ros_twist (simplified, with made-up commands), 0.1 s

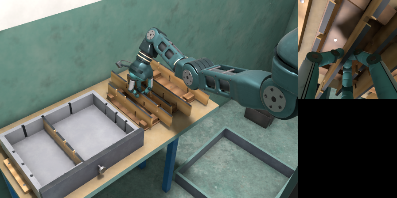R 521 -346 60, 0 0 -100, -55 -84 0, 2, tips 0 -15 152, 5 3 150, -5 3 151. Base. Camera 273 624 895, 16 -74 -65, -97 -25 5

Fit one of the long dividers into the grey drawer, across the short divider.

twist: {linear: {x: 0.003, y: -0.002, z: 0.120}, angular: {x: 0.00, y: 0.00, z: 0.00}}
gripper: {position: 0.028}
thumb: {thumb_x: 0.000, thumb_y: 0.000, thumb_z: 0.000}
index: {index_x: 0.000, index_y: 0.000, index_z: 0.000}
middle: {middle_x: 0.000, middle_y: 0.000, middle_z: 0.000}
cmd_vel: {linear: {x: 0.000, y: 0.000}, angular: {z: 0.00}}
